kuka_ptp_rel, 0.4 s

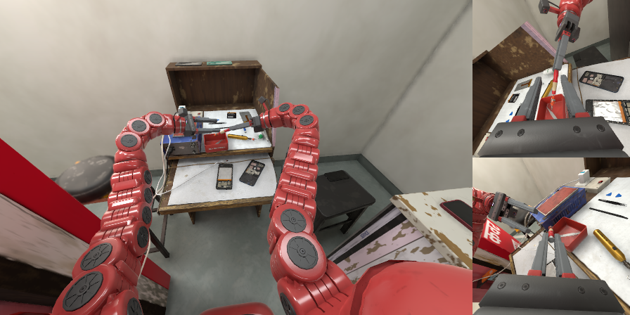R joints -15 30 22 5 70 -35 140, 777 -64 202, 34 85 -40, 70 -52 -50, 12. L joints 26 26 -10 11 65 -30 98, 768 13 226, 34 -90 -28, -88 -20 -42, 39. Torso joints 463. Camera 168 -9 584, 73 -8 -68, -11 -99 0

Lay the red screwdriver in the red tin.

R: PTP_REL {A1 2.10, A2 0.89, A3 -1.29, A4 -1.67, A5 -0.58, A6 -0.42, A7 -2.21}
R: GRIP(7.3)
L: PTP_REL {A1 0.85, A2 -1.05, A3 0.28, A4 -0.57, A5 7.56, A6 -0.33, A7 -10.83}
